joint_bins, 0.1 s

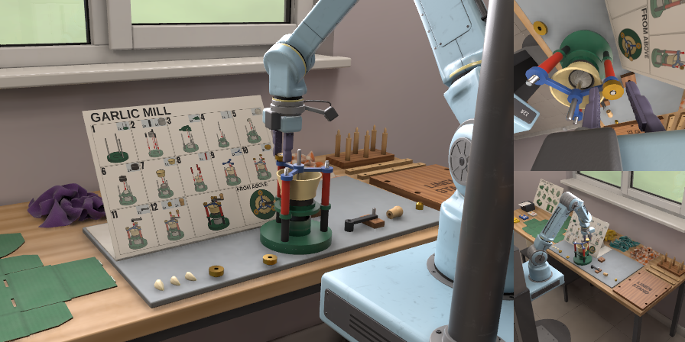R joints 18 34 31 113 -38 47 -65, 521 45 946, 0 0 -100, 99 -13 0, 35. Torso joints 532. Base. Camera -412 693 1252, 81 -50 -29, -52 -85 1

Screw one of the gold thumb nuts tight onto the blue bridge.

136 131 137 128 119 131 91 124 128 128 128 128
